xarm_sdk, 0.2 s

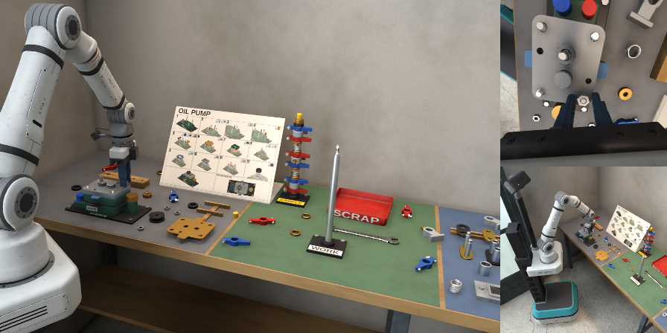R 465 292 898, 0 0 -100, 72 70 0, 26. Base. Camera -112 -967 1459, 62 70 -35, 76 -65 3
arm.set_servo_cartesian([465.4, 291.9, 897.7, 179.8, -0.2, 134.1])
arm.set_gripper_position(201)
base.move(0.0, 0.0, 0.0)

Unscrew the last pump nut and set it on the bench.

arm.set_servo_cartesian([465.5, 291.9, 898.5, 179.8, -0.2, 103.6])
